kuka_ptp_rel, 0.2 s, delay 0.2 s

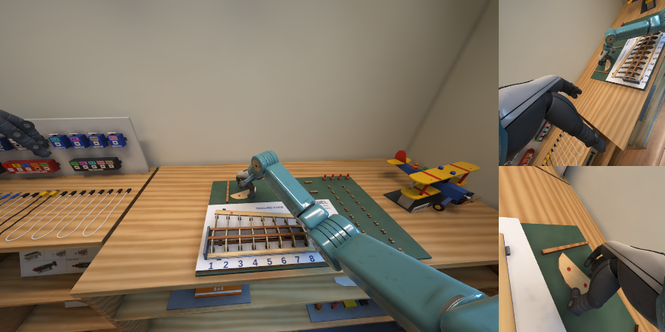R joints 62 11 -24 65 25 -74 4, 692 -185 25, 0 0 -100, 97 22 0, 33, tips 15 13 109, 15 80 110, 6 44 74. L joints 105 51 -43 98 95 -103 10, 478 257 368, 0 0 -100, -76 65 0, 96, tips 15 12 123, 21 -106 124, 4 -106 125. Torso joints 252. Base. Head -19 32. Camera 176 -29 489, 81 -27 -52, -32 -95 0

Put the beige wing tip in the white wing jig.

R: PTP_REL {A1 -0.72, A2 -0.12, A3 -0.11, A4 -0.44, A5 -0.50, A6 1.07, A7 0.40}
R: GRIP(33.7)
